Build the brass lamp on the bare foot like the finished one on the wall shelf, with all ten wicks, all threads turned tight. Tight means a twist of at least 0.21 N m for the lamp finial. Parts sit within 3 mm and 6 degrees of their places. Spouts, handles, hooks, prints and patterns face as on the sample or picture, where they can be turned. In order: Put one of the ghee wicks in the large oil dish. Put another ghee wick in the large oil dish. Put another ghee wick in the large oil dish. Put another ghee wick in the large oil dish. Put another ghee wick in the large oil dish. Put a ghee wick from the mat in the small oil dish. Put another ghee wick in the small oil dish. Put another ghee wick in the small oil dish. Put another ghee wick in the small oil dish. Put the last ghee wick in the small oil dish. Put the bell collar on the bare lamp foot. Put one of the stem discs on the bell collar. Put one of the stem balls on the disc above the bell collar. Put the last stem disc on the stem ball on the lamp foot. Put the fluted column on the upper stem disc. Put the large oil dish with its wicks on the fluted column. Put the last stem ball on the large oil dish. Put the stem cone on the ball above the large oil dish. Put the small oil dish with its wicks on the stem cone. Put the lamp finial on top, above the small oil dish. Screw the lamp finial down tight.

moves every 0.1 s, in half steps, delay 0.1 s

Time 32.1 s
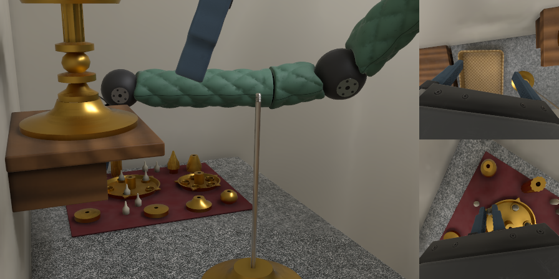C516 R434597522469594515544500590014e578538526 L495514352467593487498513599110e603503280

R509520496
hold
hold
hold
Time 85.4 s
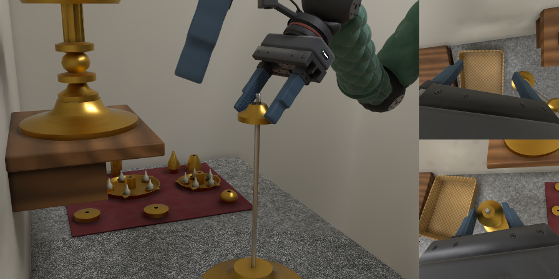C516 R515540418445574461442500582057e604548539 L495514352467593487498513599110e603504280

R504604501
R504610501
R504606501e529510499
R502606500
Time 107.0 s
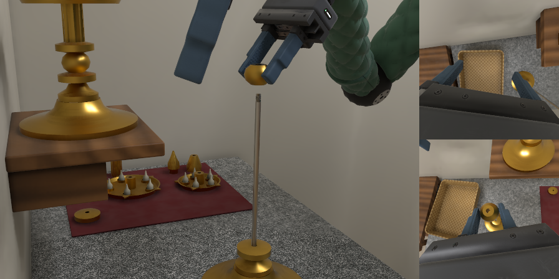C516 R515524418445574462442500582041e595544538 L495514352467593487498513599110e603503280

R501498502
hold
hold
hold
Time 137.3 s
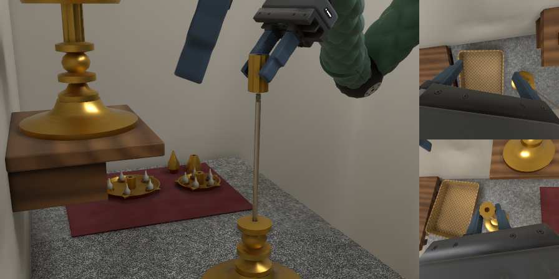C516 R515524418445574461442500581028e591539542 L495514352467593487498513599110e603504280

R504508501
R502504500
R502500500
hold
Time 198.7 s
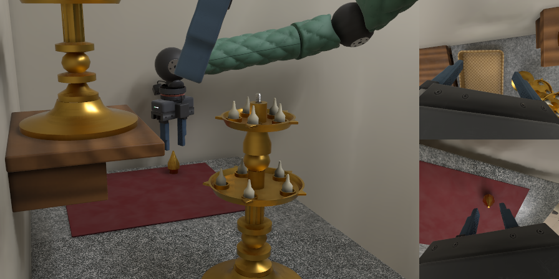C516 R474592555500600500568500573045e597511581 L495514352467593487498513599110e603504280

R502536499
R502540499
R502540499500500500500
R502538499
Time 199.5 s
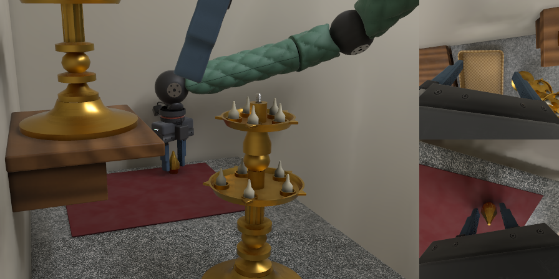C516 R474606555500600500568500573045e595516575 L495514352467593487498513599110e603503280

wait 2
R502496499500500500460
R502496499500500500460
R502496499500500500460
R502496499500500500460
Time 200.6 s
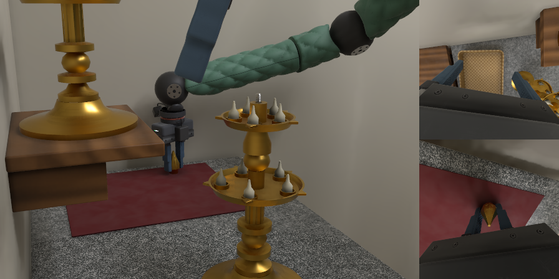C516 R474606554501600500568500573031e595516575 L495514352467593487498513599110e603504280

R507410487500486502500
R514400469500474500500
R518404447500466500500
R525420426500462500500
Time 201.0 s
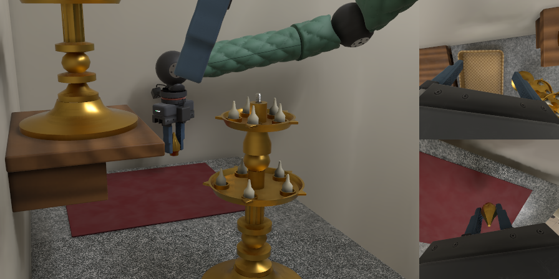C516 R475591552500600500561500579031e597510581 L495514352467593487498513599110e604503280

R528428414500460500500
R529432408500458500500
R529434408500458498500
R529434408500458498500
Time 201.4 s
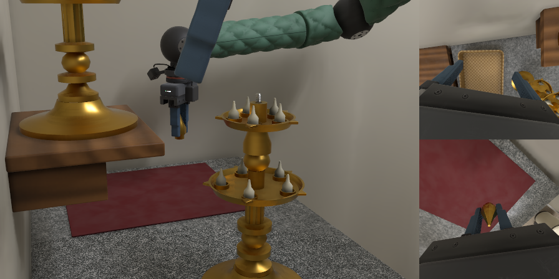C516 R480576535499600500536500593031e597506585 L495514352467593487498513599110e604504280

R529434408498460500500e470494486
R530434406498460500500
R531436409498460500500
R530436406500460500500
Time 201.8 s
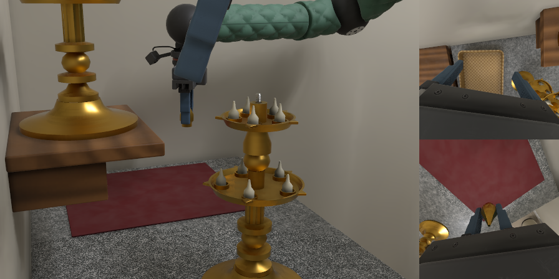C516 R486563517500600500508500600031e594504585 L495514352467593487498513599110e603503280

R530434406500458500500
R529434408500460500500
R531434409500460500500
R532434407500460500500
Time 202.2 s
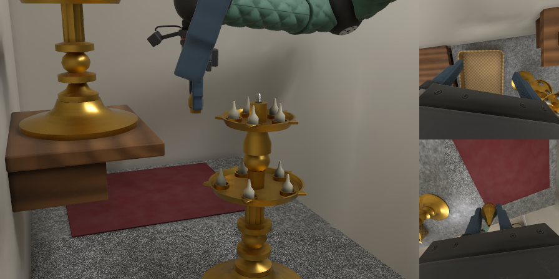C516 R492551498500600500479500598031e588504581 L495514352467593487498513599110e603503280

R529436408498460500500
R530436406499458498500
R532434407500458500500e437486455
R531436409500460500500e429464463
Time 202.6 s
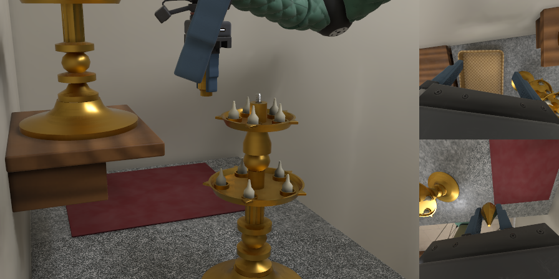C516 R498538479500600500451500587031e580504574 L495514352467593487498513599110e603503280

R529434410500460500500e424448466
R529438408500460500500e422446460
R532440405500460500500e424454450
R536452400498460500500e426462440
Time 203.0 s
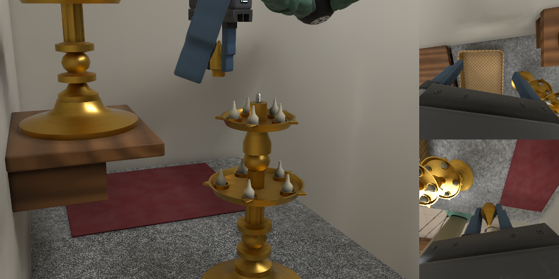C516 R504526460500600500428499569031e566494568 L495514352467593487498513599110e603503280

R534470397498460500500e432470435
R535486395500460500500e439492423
R535500395500460500500e447506416
R533508403500460500500e448488427
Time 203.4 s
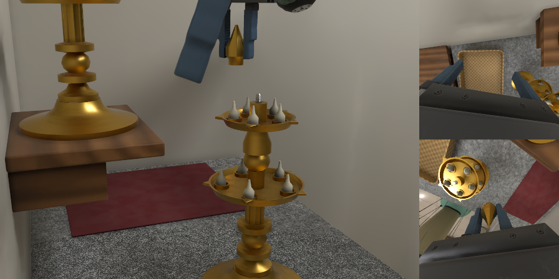C516 R510520439500600500411500545031e552488556 L495514352467593487498513599110e603503280

R526506420500460500500e454480439
R521502441498460500500e467490450
R517502459498460500500e479498462
R510498478500450500500
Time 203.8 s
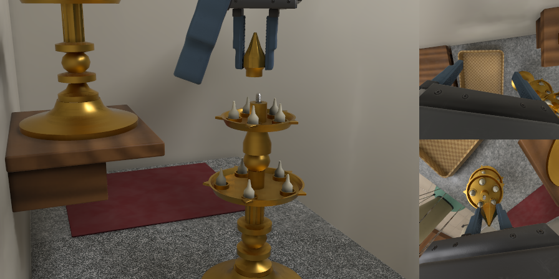C516 R516522422500600500402500518031e544486544 L495515352467593487498513599110e603504280

R506496493500432500500
R502496500500414500500
R501496502500400500500
R502496500500392500500
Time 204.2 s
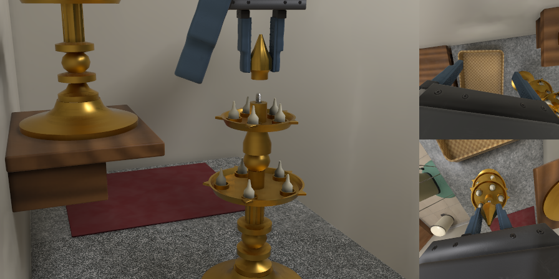C516 R517522419500600500404500472031e542483542 L495514352467593487498513599110e603503280

R502494500500390500500
R502496500500390500500
R502496499500390500500
R502496500500390500500
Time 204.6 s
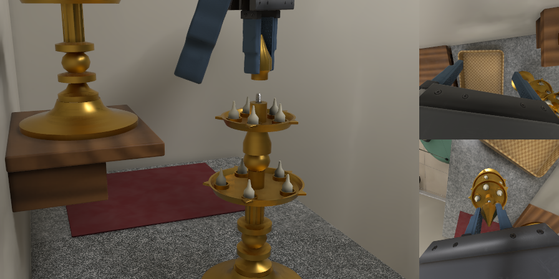C516 R517522419500600500451500413031e540477543 L495514352467593487498513599110e603503280

R502496500500390500500
R502494500498390500500e489472495
R504496501500390500500
R502494500500396500500
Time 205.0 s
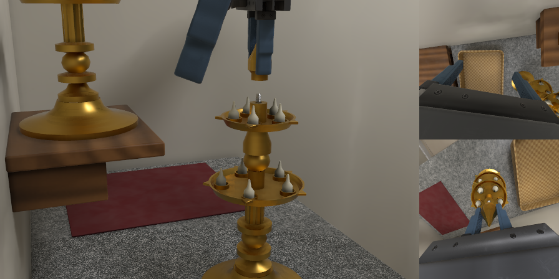C516 R517522419500600500527500404031e538472543 L495514352467593487498513599110e603503280

R504496499500408500500
R502494499500434500500
R504496501500466500500
R502496500
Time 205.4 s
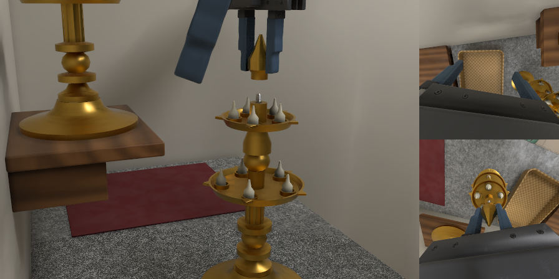C516 R517522419500600500580500439031e537468544 L495514352467593487498513599110e603503280

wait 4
R504496499
hold
hold
hold
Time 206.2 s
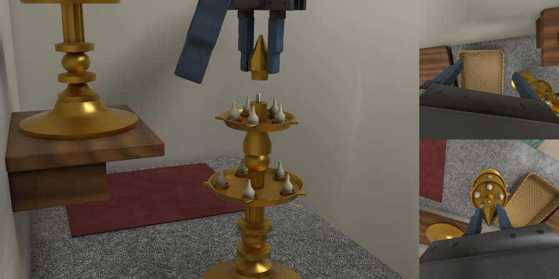C516 R517522419500600500582500443031e537468544 L495514352467593487498513599110e603503280

R502508500
R502518500
R504520501
R504516501
hold
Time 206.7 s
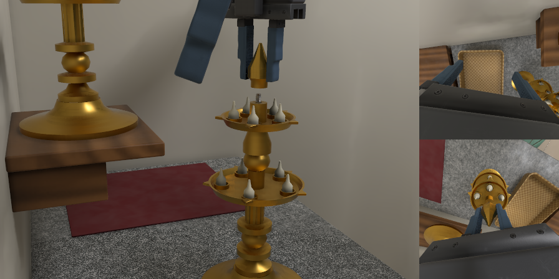C516 R517526419500600500582500443031e537469544 L495514352467593487498513599110e603503280

hold
hold
hold
R502496500500504500500
R502498500500530500500
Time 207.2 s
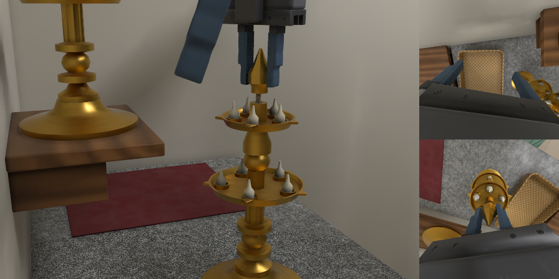C516 R517527419500600500582500443031e538470544 L495514352467593487498513599110e603503280

R502500499500560500500
R502502499500574500500
R504502499500578500500
R504502501500576500500
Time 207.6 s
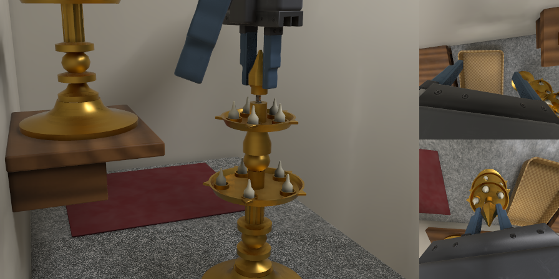C516 R517528419500600500557500418031e538473544 L495514352467593487498513599110e603503280

R504502501500578500500
R504500501500578500500
R504498501500578500500
R504498499500578500500
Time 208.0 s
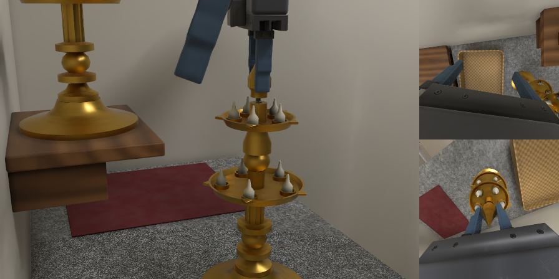C516 R517528419500600500505500400031e540478544 L495514352467593487498513599110e603503280

R504500499500578498500
R504500499500578498500
R504500501500578500500
R504498499500578500500
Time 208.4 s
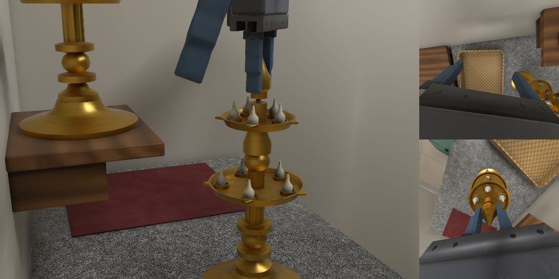C516 R517529419500600500451500413031e542482543 L495514352467593487498513599110e603503280

R504498499500576500500
R504500499500578500500
R504500499500578500500
R504500499500578500500
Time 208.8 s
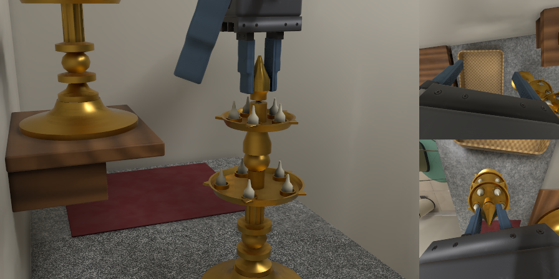C516 R516529419500600500412500452031e544488542 L495514352467593487498513599110e603503280

R504500499500578500500
R504500499500578500500
R504500499500580500500
R502500499500578500500
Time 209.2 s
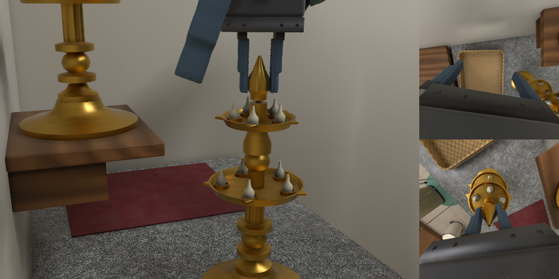C516 R517529419500600500400500506031e546493541 L495514352467593487498513599110e603503280

R502500499500576500500
R502500499500578500500
R502500499500578500500
R502500499500580500500
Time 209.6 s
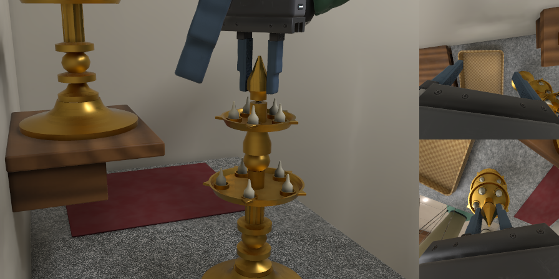C516 R517529419500600500418500558031e548499539 L495514352467593487498513599110e603503280

R502498499500578500500
R502498500500576500500
R502500500500578500500
R502500500500578500500
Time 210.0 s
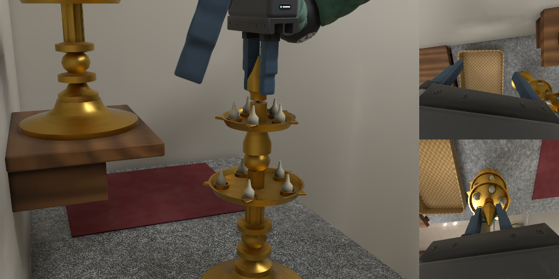C516 R517529419500600500462500592031e552506536 L495514352467593487498513599110e603503280

R502500500500578500500
R502500500500578500500
R502500500500578500500
R502498500500578500500
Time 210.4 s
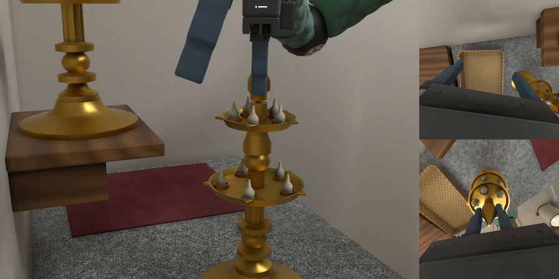C516 R517529419500600500517500599031e556514533 L495514352467593487498513599110e603503280

R502500500500580500500
R502500500500580500500
R504500501500578500500
R504498501500578500500
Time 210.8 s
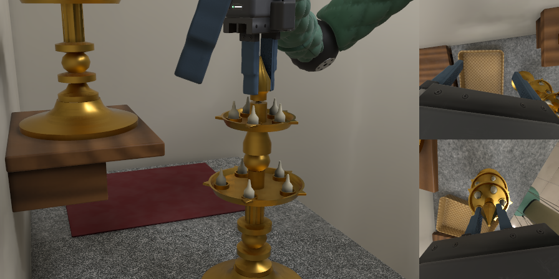C516 R517529419500600500567500574031e561522527 L495514352467593487498513599110e603503280

R504500501500572500500
R503500503500544500500
hold
hold
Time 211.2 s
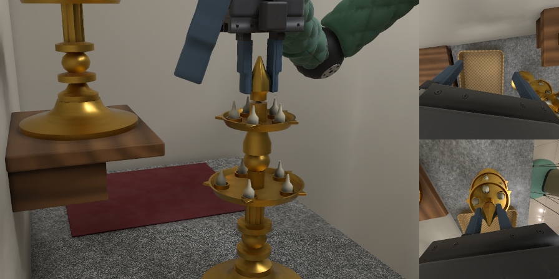C516 R517530419500600500593500536031e562525526 L495514352467593487498513599110e603503280

hold
R501496502500500500500
hold
hold
hold
R501496502500500500500
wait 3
R501498502500500500511
hold
hold
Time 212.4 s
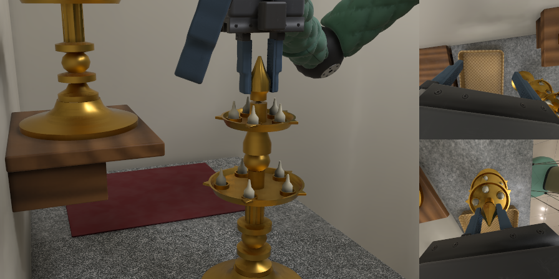C516 R517530419500600500594500534031e562525526 L495514352467593487498513599110e603503280

hold
R502496500500498500500
R502496499500474500500e473462518
R505498497500442502500e442408551
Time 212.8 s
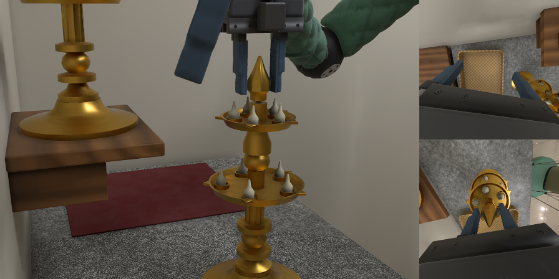C516 R516530419500600500594500534042e562524526 L495514352467593487498513599110e603503280

R501498502500416502500e436394556
R501498504500400500500
R501498502500392498500
R504496501500390498500e474452512
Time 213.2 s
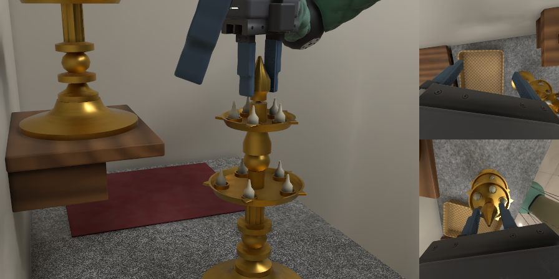C516 R516530419499600500564500577042e552508535 L495515352467593487498513599110e603504280

R504496501498392500500
R502496500498390500500
R502496500500390500500
R502496500500390500500
